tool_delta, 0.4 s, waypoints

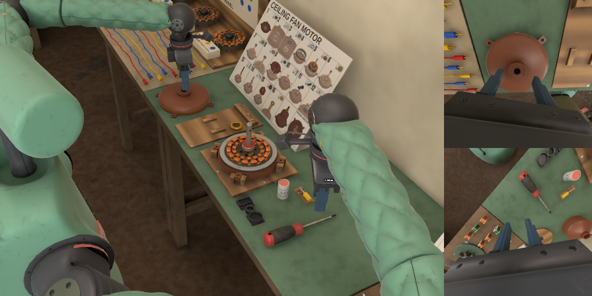R 195 764 738, 0 100 0, 6 0 100, 30. L -123 883 1368, 0 100 0, 20 0 -98, 62. Camera 963, 0 65 76, 100 1 0

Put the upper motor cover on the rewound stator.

R500500500500500500500 L498499534500500499500
